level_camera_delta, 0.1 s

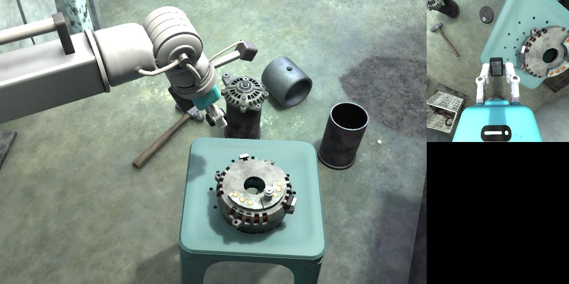R -4 560 505, 29 94 16, 48 0 -88, 25. Camera 1165, -1 78 62, 100 1 0

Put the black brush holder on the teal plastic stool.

R500523500500500500477
